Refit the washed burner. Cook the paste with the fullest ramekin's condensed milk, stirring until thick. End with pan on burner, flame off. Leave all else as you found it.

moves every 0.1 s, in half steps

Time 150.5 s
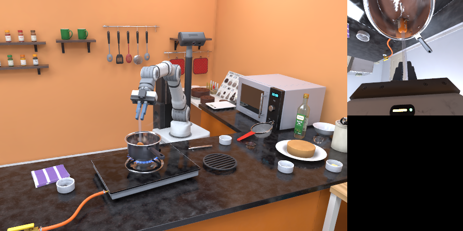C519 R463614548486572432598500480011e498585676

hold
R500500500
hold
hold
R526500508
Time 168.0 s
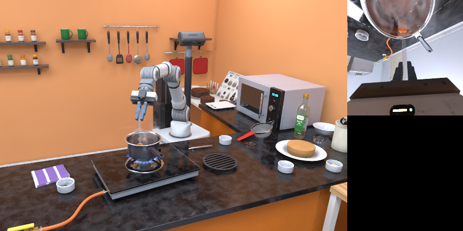C519 R465615546486572432598500480011e499585675

R561496552
R546498576
R522500591
R500500592
R471500576
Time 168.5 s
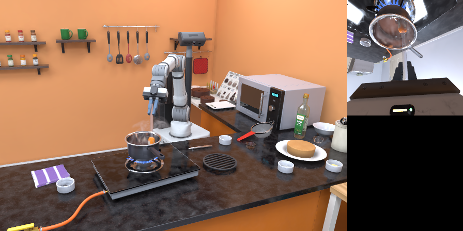C519 R474614566485572432598500480011e506573697

R452500553
R439500518
R435500486
R440502450
R454500424
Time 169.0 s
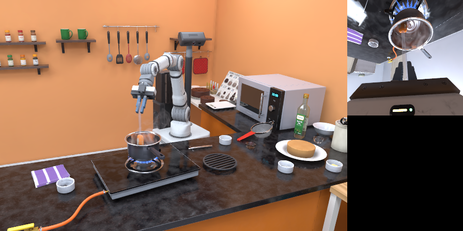C519 R459614568486572432598500480011e501574695

R478500409
R501498407
R529498424
R548498447
R560496483
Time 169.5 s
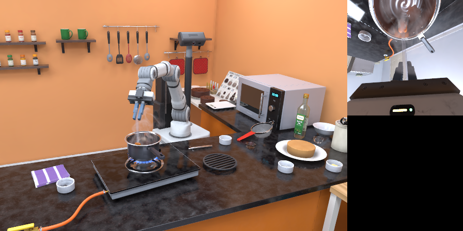C519 R462614547486573433598500479011e497586675

R563498515
R560498550
R547498577
R522498591
R499500593
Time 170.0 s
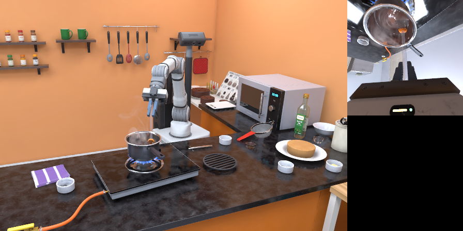C519 R475614561485572432598501480011e505575692

R473502577
R453500554
R439500518
R434500484
R442500448
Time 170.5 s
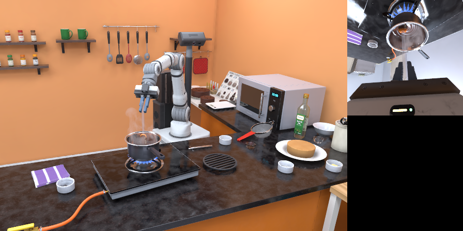C519 R462614571486572432598500480011e503572699

R456500423
R478500409
R500500408
R527498425
R548498447
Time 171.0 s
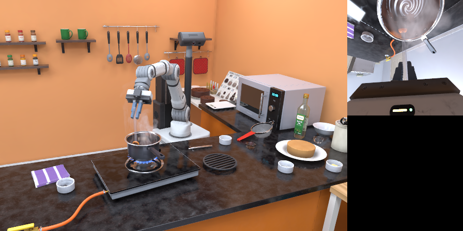C519 R458615549486573433598500480011e496585677

R561496482
R565498514
R558498552
R545498578
R522498591
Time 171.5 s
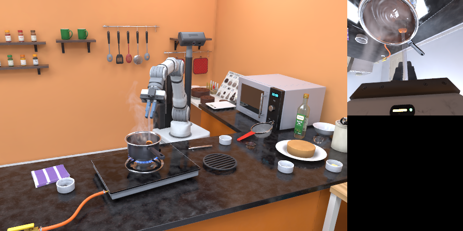C519 R474614556485572432598501479011e504577687

R499500590
R471502576
R456500552
R464500502
R480502455
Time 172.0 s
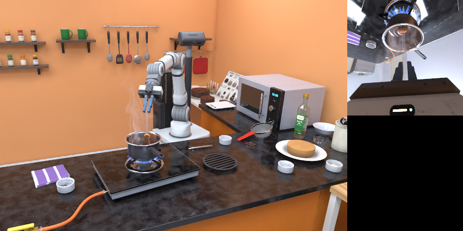C519 R468614571486572432598500480011e505572700

R485502429
R484500425
R485498426
R487498428
R488498439
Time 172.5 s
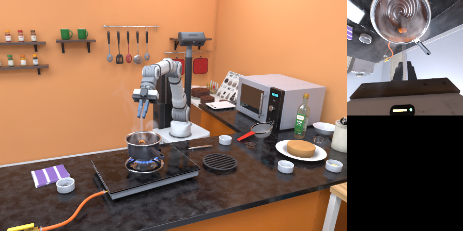C519 R464614552486573433598500480011e499582680

R490498456
R496498478
R500498493
hold
hold
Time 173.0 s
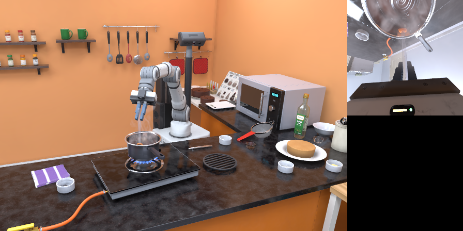C519 R463614546486572432598500480011e497587674

hold
hold
hold
R528500511
R556500526
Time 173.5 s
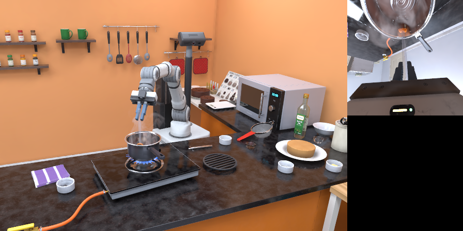C519 R464615546486572432598500480011e499585675

R564496553
R546500576
R519500590
R499500593
R474500576
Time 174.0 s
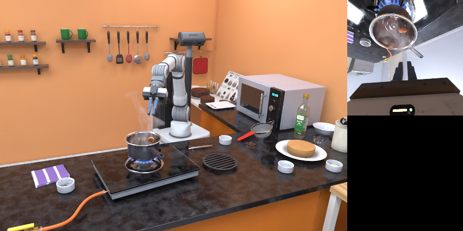C519 R474614566485572432598500480011e506573697

R453500554
R439500518
R434500484
R441500447
R454500424
